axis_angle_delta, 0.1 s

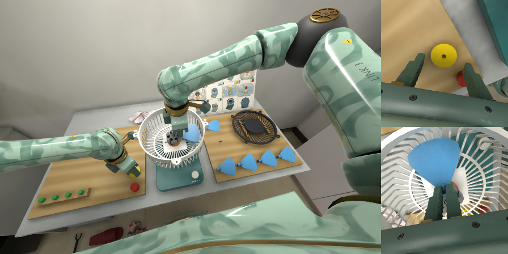R 414 -38 976, 0 0 -100, -100 3 0, 8. L 372 183 843, 0 0 -100, -74 -67 0, 66. Base. Camera 138 -16 1367, 59 -13 -79, -22 -98 0

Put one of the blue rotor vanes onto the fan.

right position: 0.0 -0.1 -0.2; rotation: -0.94 0.34 -0.02 0.2; gripper: 0.0
left position: 0.0 0.0 0.0
base: 0.0 0.0 0.0
